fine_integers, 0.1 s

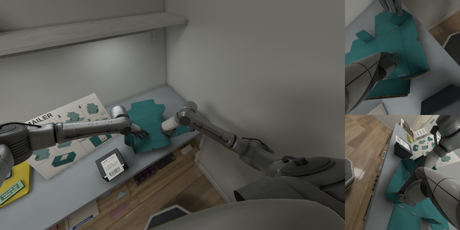R 534 -137 72, 12 -1 -99, 10 99 0, 0, tips 17 42 134, 19 55 135, 7 47 70, -11 44 62. L 580 82 43, -15 45 -88, -30 83 48, 40, tips 30 -105 101, 28 -153 108, 0 -170 104, -19 -157 105. Base. Head -19 48. Camera 128 -27 722, 64 -22 -74, -32 -95 0
53442,-13733,7178,1535,30204,-58,0,1713,4184,13391,1950,5547,13543,719,4727,6989,-1110,4438,6170,57961,8191,4310,5051,-29296,-7454,4039,3045,-10467,10106,2845,-15268,10774,26,-16985,10410,-1885,-15682,10484,0,0,0,-3261,8312

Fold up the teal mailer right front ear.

56170,-13994,6985,1580,31150,3,0,1798,5538,12916,2077,4204,12970,719,4827,6790,-1110,4587,6053,57521,8783,3384,4864,-28754,-8576,2513,3043,-10472,10115,2874,-15523,10410,331,-15622,11980,-1885,-15687,10479,-8,11,4,-3261,8312
